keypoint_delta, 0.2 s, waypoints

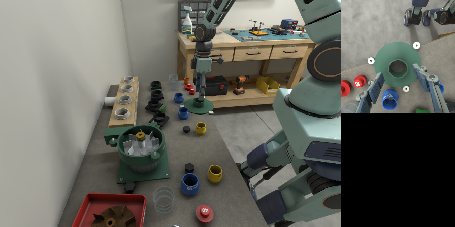R 139 425 794, -1 100 -1, 5 -1 -100, 76. Base. Camera 505, -1 57 82, 100 2 0

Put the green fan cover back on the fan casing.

R500500499501499501499499501 B500500500
